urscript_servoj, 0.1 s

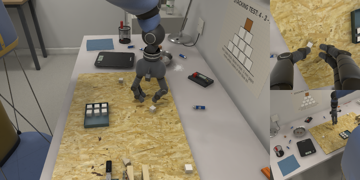R joints 108 9 -128 90 -55 19 -7, 800 35 78, -2 0 -100, -100 4 2, 27, tips 0 -25 176, 15 24 178, -15 24 178. Torso joints 635. Base. Camera 888 -633 613, -17 78 -60, 98 21 0
servoj([1.8915, 0.1487, -2.2265, 1.5762, -0.9620, 0.3280, -0.1147])
rq_move(211)
set_thumb([0.000, -0.025, 0.176])
set_index([0.015, 0.024, 0.178])
set_middle([-0.015, 0.024, 0.178])
set_torso([0.635])
set_base([0.000, 0.000, 0.0000])

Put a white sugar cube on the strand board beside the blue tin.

servoj([1.8647, 0.1621, -2.2004, 1.5255, -1.0061, 0.3181, -0.1821])
rq_move(210)
set_thumb([0.000, -0.026, 0.176])
